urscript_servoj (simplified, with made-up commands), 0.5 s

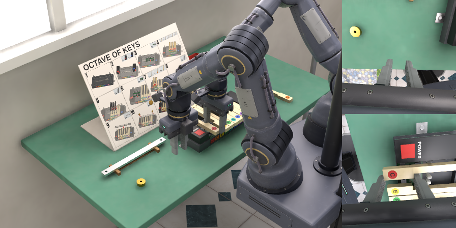R joints -32 50 23 101 -38 55 -12, 334 104 71, 0 0 -100, 100 0 0, 54. L joints 11 2 -1 129 -27 49 2, 303 295 106, -1 0 -100, -7 -100 0, 25. Torso joints 469. Base. Camera -578 1160 1132, 59 -56 -59, -70 -72 -2
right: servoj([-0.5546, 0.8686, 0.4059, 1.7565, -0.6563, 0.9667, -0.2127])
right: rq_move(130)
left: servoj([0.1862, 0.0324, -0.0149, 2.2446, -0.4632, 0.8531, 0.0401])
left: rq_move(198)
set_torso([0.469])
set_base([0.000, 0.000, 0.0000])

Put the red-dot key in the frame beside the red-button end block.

right: servoj([-0.5577, 0.8969, 0.3871, 1.7653, -0.6757, 0.9297, -0.1990])
right: rq_move(154)
set_base([0.000, 0.000, 0.0001])
